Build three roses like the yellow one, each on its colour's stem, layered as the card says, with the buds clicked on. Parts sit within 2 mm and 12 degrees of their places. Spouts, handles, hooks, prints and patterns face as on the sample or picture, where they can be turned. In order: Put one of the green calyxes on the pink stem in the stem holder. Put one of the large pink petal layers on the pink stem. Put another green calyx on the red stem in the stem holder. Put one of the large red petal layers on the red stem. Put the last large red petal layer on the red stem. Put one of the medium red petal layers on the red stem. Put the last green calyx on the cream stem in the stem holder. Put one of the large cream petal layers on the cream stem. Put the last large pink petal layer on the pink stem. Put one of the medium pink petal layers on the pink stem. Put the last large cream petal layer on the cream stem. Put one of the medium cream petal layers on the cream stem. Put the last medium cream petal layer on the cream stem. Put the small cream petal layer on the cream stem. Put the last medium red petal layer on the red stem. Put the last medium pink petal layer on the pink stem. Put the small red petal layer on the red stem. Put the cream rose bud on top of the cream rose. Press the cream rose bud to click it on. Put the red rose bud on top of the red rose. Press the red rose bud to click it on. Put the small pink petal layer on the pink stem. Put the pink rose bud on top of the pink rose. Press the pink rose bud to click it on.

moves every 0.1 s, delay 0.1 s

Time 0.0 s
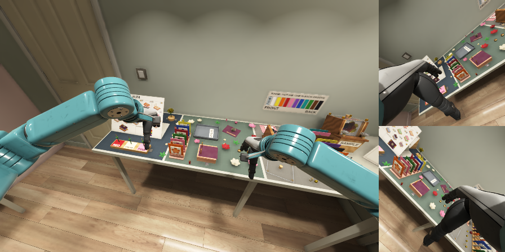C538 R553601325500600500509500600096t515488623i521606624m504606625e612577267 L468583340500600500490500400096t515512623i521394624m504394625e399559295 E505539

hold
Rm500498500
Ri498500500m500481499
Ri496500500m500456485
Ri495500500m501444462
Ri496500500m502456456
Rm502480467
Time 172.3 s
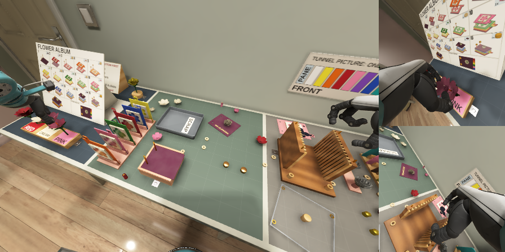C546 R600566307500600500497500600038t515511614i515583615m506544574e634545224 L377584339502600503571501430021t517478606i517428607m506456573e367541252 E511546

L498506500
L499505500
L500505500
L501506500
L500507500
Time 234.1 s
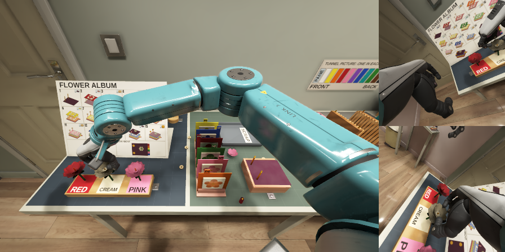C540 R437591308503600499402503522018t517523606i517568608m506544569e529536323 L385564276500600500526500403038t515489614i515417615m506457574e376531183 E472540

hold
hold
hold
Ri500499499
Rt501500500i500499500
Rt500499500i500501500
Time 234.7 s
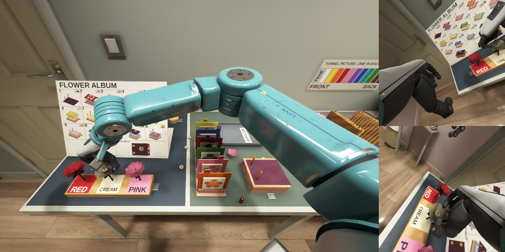C540 R437591308503600499402503522018t517523606i517569607m506544569e529536323 L385564276500600500526500403038t515489614i515417615m506457574e376531183 E472540

Rt500498500i500502500
Rt499497500i499503500
Rt498494501i499508500m500500502
Rt499494501i499508500m500500504
Rm500500504
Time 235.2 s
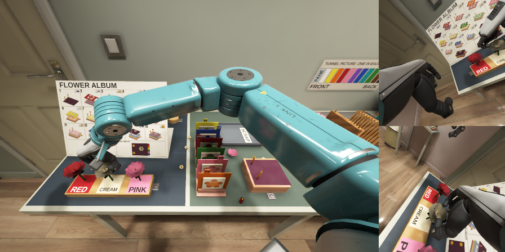C540 R437591308503600499402503522027t516517607i516576608m506543570e529536323 L385564276500600500526500403038t515489614i515417615m506457574e376531183 E472540

Rm500500503
Rm500500502
R500499500
Rm500500501
R500498500
R500496500
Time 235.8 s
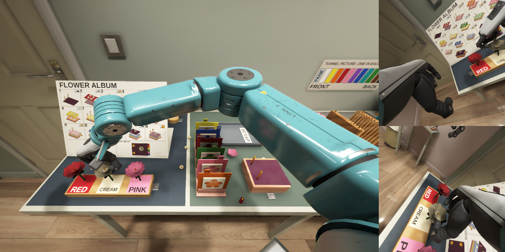C540 R437591308503600499402503522030t516515607i516578608m506543574e529536323 L385564276500600500526500403038t515489614i515417615m506457574e376531183 E472540

R500494500
R500492500
R500490500
R500487500
R504486501
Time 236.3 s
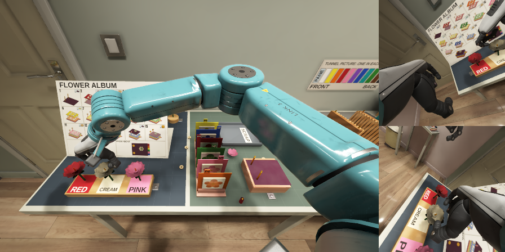C540 R437588308503600499402503521030t516515607i516578608m506543574e529535323 L385564276500600500526500403038t515489614i515417615m506457574e376531183 E472540

R511485503500501500500
R523484507500503500500
R537483512500505500500e536487508
R547483517500506500500e546487508
R550485520500506499500e550491506
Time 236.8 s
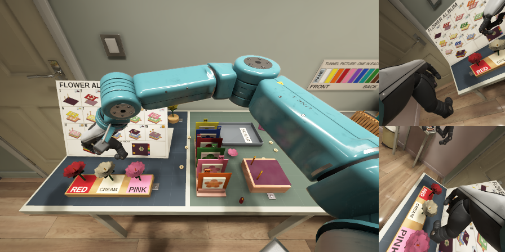C540 R446579311502600499403502525030t516515607i516578608m506543574e539530325 L385564276500600500526500403038t515489614i515417615m506457574e376531183 E472540

R549487522500506499500e549496503
R548488524499507499500e550498500
R547490526499507499500e548499497
R545491529500507499500e545500494
R544492531500507499500e541502492
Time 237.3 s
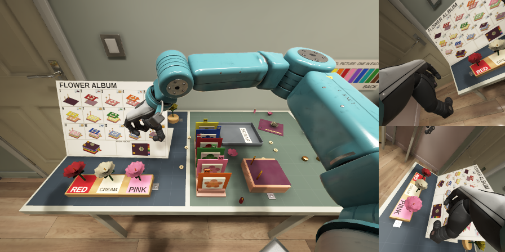C540 R472572323502600498407503537031t516515607i516578608m506543574e565527326 L385564276500600500526500403038t515489614i515417615m506457574e376531183 E472540

R543493533500507499500e540503490
R541496536500507499500e534506490
R539497539500507499500e531504489
R537501540499507499500
R535503542500507499500
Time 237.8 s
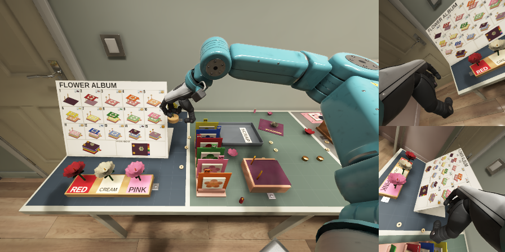C540 R494569341503600498413504549031t516515607i516578608m506543574e586529321 L385564276500600500526500403038t515489614i515417615m506457574e376531183 E472540

R533506543500507499500
R531508544500507499500
R527517541500506499500
R520531534501505500500
R514543526501504500500e502512500
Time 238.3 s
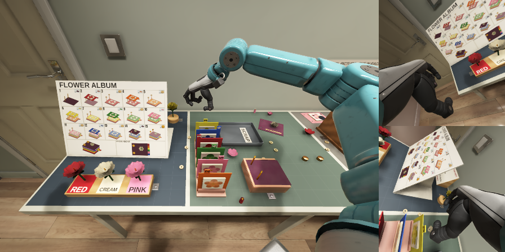C540 R511574363504600496419505559031t516515607i516578608m506543574e593534318 L385564276500600500526500403038t515489614i515417615m506457574e376531183 E472540

R510549519
R508547515500502500500
R506541512
R504532509
R503523506501501500500
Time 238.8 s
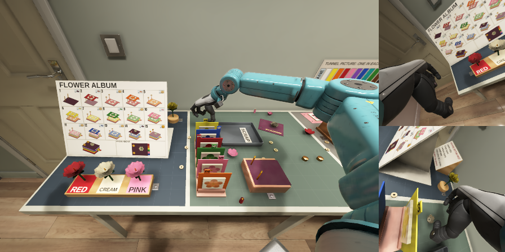C540 R517597374504600496422505563031t516515607i516578608m506543574e593541319 L385564276500600500526500403038t515489614i515417615m506457574e376531183 E472540

R502513504
R501505501
hold
R500500500
hold
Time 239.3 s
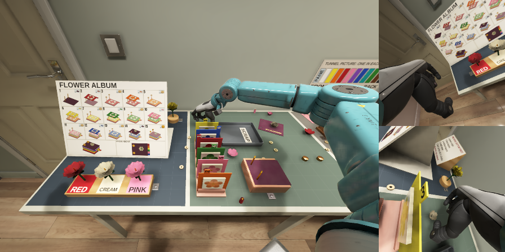C540 R518604376504600497423505563031t516515607i516578608m506543574e592544319 L385564276500600500526500403038t515489614i515417615m506457574e376531183 E472540

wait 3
R499503500t501505499i501495500
R499506500
R499509500499501499500
R499511500t500501500i500499500
R499513500t500501500i500498499m500500498
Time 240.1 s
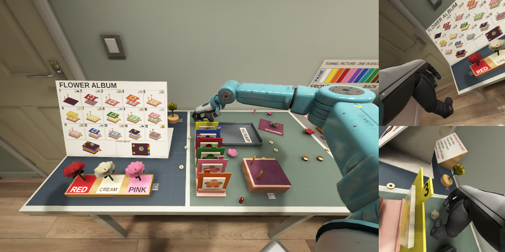C540 R517606376504600496423506564024t517520606i517574608m506543574e591545320 L385564276500600500526500403038t515489614i515417615m506457574e376531183 E472540

R500514500i500498500m500500501
R500513500t500499500i500499500m500500501
R500509500t500501500i500498500m500500499
Ri500499500m500501500
R500501500t500503500i500498500m500500499
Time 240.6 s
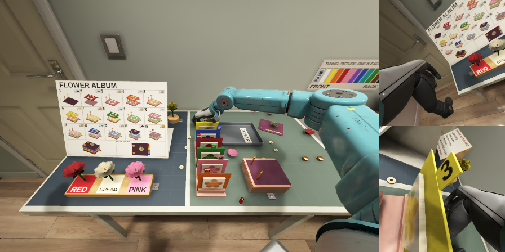C540 R517612375504600496423506564022t517520606i517572607m506544574e590547320 L385564276500600500526500403038t515489614i515417615m506457574e376531183 E472540

Rt500501500i500501500m500500501
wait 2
R501500501501500500500t501504500i501495500
Rt501505500i501495500
hold
Ri500495500
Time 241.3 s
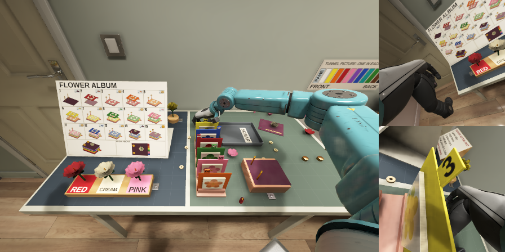C540 R518613376504600497423505564015t517525606i518568607m506544574e590547320 L385564276500600500526500403038t515489614i515417615m506457574e376531183 E472540

hold
Rt500501500
Rt500502500
Rt500503500
Rt499500500m500500499
Ri500498499m500500498
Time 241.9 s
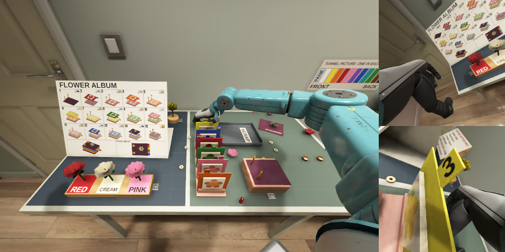C540 R518612376504600497423505564011t518528607i518564608m506544574e590547320 L385564276500600500526500403038t515489614i515417615m506457574e376531183 E472540

Rt500500499i501497499m500500497
hold
Ri500498500
R500500500m500500499
R500497500e500495500
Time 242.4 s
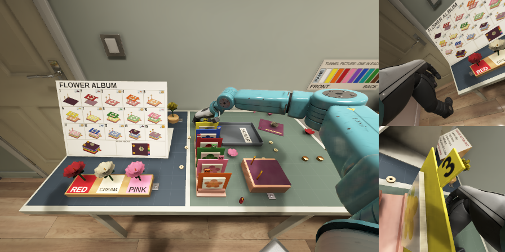C540 R518612376504600497423505564011t517528606i518563607m506544571e590547320 L385564276500600500526500403038t515489614i515417615m506457574e376531183 E472540

R500493500
R500489500
R499486500
R497482497500498500500
R495476494500496500500
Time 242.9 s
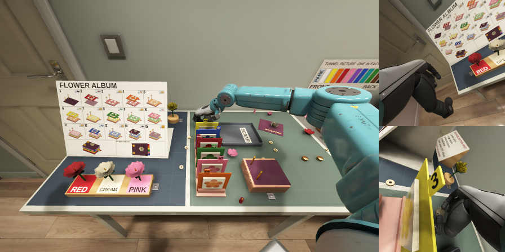C540 R517608376504600497423505564010t517528606i518563608m506544570e591544320 L385564276500600500526500403038t515489614i515417615m506457574e376531183 E472540

R493464490500494500500
R489453486500492500500
R488447485500491500500
R487447484499490500500e496479501
R484451481499488500500
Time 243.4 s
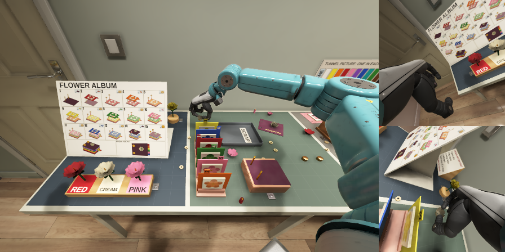C540 R513588370505600498416505555010t517528606i518563608m506544570e592539319 L385564276500600500526500403038t515489614i515417615m506457574e376531183 E472540

R480457477500486500500
R476468473500483500500
R473479471499482500500
R472488470499481500500
R472493470499480500500
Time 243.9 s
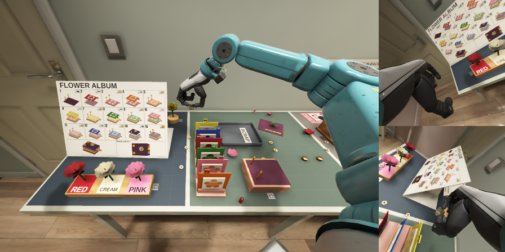C540 R501568356505600499404505527010t517528606i518563608m506544570e584532322 L385564276500600500526500403038t515489614i515417615m506457574e376531183 E472540

R471497471500480500500e480498507
R470501472500481500500e477496507
R469504472499481500500
R469505472499481500500
R469507473500481500500
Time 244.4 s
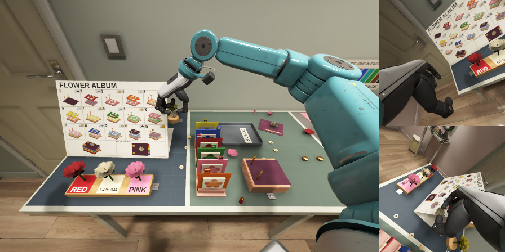C540 R486567342506600500400506494010t517528606i518563608m506544570e575530325 L385564276500600500526500403038t515489614i515417615m506457574e376531183 E472540

R466507473500481501500
R461509470499485501500e463502504
R457511468499491500500
R455512468500496500500
R454513469
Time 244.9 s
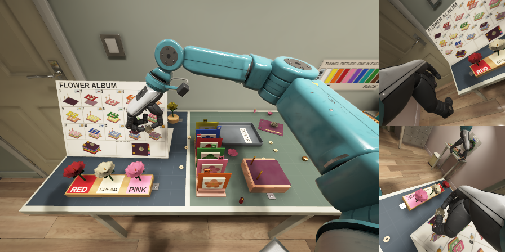C540 R467571327505600501406505466010t517528606i518563608m506544570e556532328 L385564276500600500526500403038t515489614i515417615m506457574e376531183 E472540

R454515470e457500494
R454516472
R460515477
R468514482
R477512488
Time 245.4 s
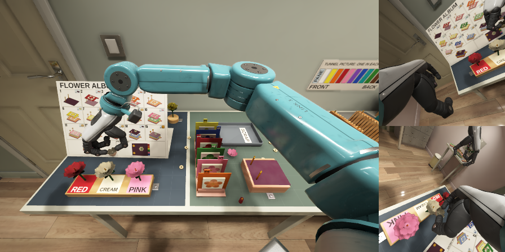C540 R443579312506600501407506465010t517528606i518563608m506544570e533534325 L385564276500600500526500403038t515489614i515417615m506457574e376531183 E472540

R485510492
R493506496
hold
hold
hold
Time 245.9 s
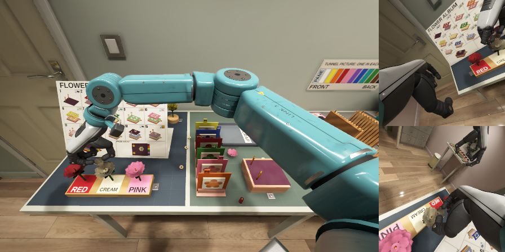C540 R436584308505600501406505465010t517528606i518563608m506544570e526536322 L385564276500600500526500403038t515489614i515417615m506457574e376531183 E472540

hold
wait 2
R500506500
R500512500
R501514501
R500511501
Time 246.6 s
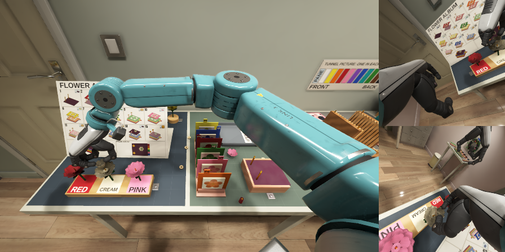C540 R436587308505600501406505465010t517528606i518563608m506544570e527538322 L385564276500600500526500403038t515489614i515417615m506457574e376531183 E472540

R499508500
R498505500e499500500
R499505500e499499500
R500504500
R500503500
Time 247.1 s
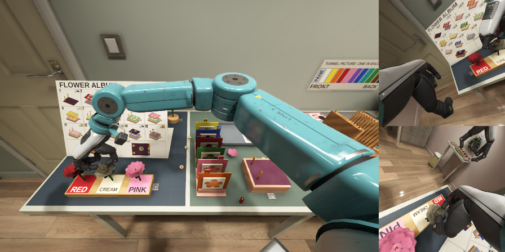C540 R436590308505600501406505465010t517528606i518563608m506544570e526539322 L385564276500600500526500403038t515489614i515417615m506457574e376531183 E472540

R500504500
R500503500
hold
hold
hold
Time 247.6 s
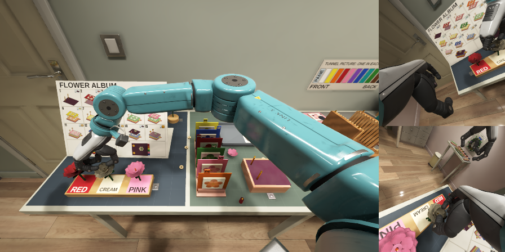C540 R436591308505600501406505465010t517528606i518562608m506544570e526540322 L385564276500600500526500403038t515489614i515417615m506457574e376531183 E472540

hold
hold
hold
hold
hold
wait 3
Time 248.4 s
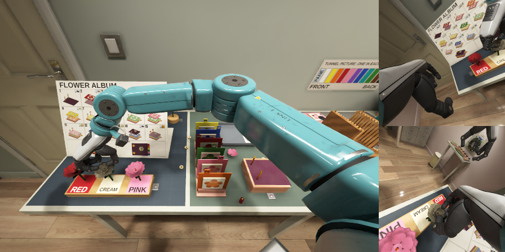C540 R436591308505600501406505465010t517528606i518562608m506544570e526540322 L385564276500600500526500403038t515489614i515417615m506457574e376531183 E472540

R500500500i500501500
Rt500499500
Rt500498500i500502500
Rt500496500i500503500
Rt499496500i499504500
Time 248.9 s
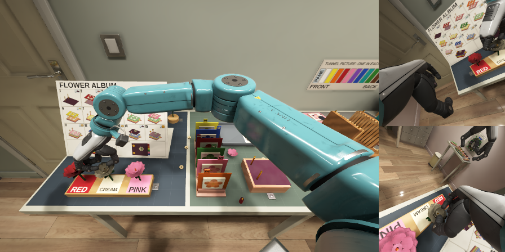C540 R436591308505600501406505465012t517527606i518564607m506544570e526540322 L385564276500600500526500403038t515489614i515417615m506457574e376531183 E472540

Rt499491501i498513500m500500502
Rt498491502i498514500m500500503
Rt499492502i499510500
Rt500497500m500500502
hold
